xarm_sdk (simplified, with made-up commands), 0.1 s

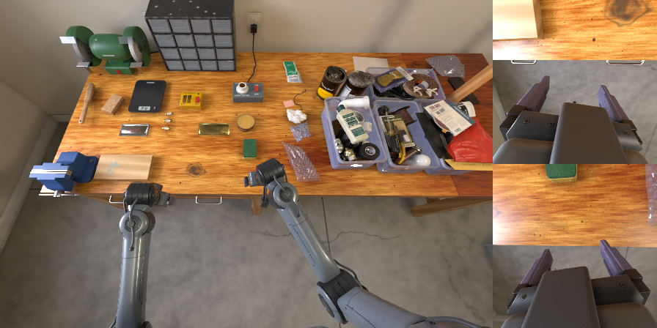R 460 -94 246, 19 7 -98, 1 -100 -7, 94. L 452 294 242, 21 12 -97, -34 -92 -19, 94. Base. Head -8 67. Camera 218 -8 1020, 39 -6 -92, -15 -99 0
right.set_servo_cartesian([460.3, -93.7, 246.3, -175.8, -11.0, -0.4])
right.set_gripper_position(850)
left.set_servo_cartesian([452.2, 293.7, 242.3, -168.9, -8.8, -21.9])
left.set_gripper_position(850)
base.move(0.0, 0.0, 0.0)
head.move(-8.5, 67.0)

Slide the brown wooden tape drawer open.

right.set_servo_cartesian([458.9, -130.9, 270.8, -176.1, -11.7, -0.3])
right.set_gripper_position(488)
left.set_servo_cartesian([442.2, 279.8, 229.4, -164.8, -10.7, -29.2])
left.set_gripper_position(498)
head.move(-8.3, 67.0)
